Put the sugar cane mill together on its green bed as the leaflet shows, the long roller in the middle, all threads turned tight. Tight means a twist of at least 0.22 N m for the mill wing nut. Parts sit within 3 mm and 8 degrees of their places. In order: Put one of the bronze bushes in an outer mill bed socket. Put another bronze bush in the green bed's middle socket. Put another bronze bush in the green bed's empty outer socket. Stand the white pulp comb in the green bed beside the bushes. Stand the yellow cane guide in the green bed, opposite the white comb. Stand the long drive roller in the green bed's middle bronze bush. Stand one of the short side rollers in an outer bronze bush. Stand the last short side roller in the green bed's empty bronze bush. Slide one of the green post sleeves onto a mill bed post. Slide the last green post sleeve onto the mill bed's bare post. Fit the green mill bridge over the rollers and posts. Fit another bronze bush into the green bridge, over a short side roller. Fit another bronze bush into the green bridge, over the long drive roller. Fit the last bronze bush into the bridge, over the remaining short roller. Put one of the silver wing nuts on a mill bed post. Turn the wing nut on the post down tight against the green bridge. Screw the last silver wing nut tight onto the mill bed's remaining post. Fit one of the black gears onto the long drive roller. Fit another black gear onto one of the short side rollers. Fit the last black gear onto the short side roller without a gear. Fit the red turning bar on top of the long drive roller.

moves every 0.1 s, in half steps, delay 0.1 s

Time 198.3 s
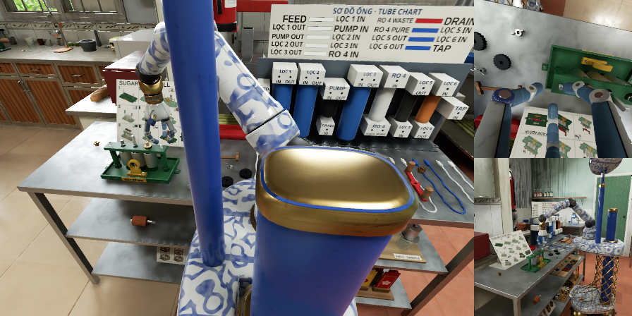C536 R432617447501600499410502544037t500473646i523513647m477513646e477519394

B500441501
B500443500
B500447500
B500454500
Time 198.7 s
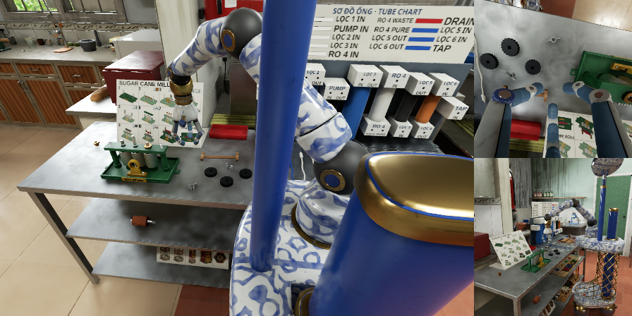C536 R457617445501600499410502544037t500473646i523513647m477513646e502519391

B500463500
B500473500
B500485500
hold
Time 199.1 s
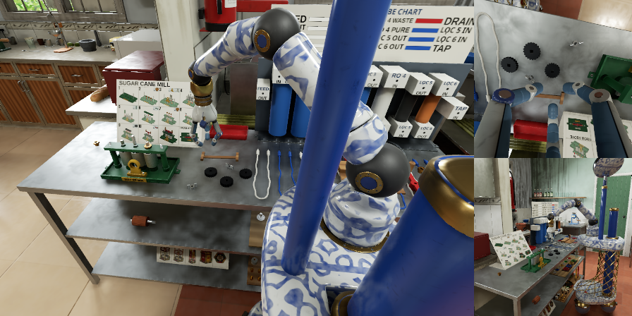C536 R472617443501600499410501544037t500473646i523513647m477513646e519519390

hold
hold
hold
hold
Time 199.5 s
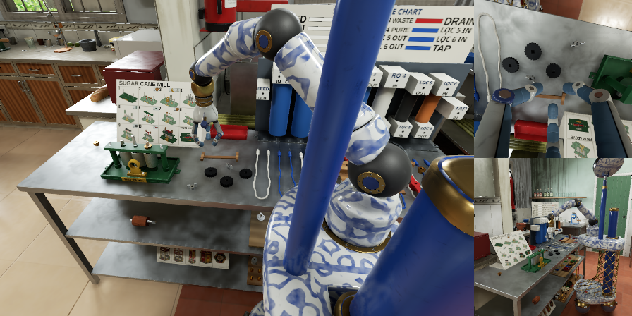C536 R472617443501600499410502544037t500473646i523513647m477513646e520519390

hold
R500496500t500497500i503502500m497502500
R506490500500502500500
R520480500500504500500
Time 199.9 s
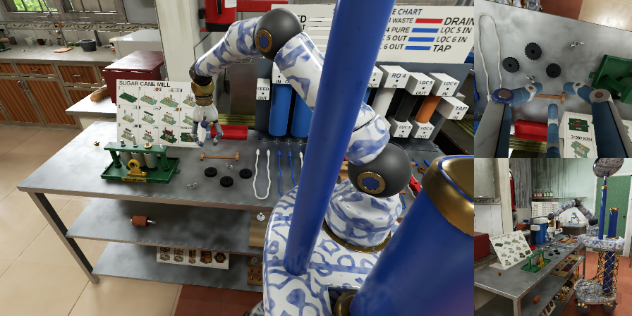C536 R472617443501600499410502544040t500472646i524514647m476514646e520519390

R537472500500506500500
R566474501500510500500
R596480502500516500500
R619488502500520500500
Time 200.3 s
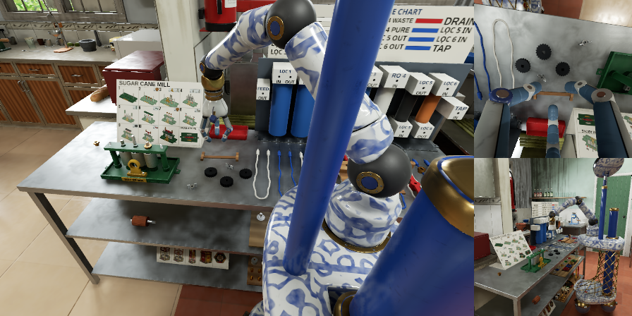C536 R483612444501600499413501549044t500470646i526515647m474515646e526513388

R630494502499524499500
R633498502499526499500
R634498501500528497500
R634498501500530497500
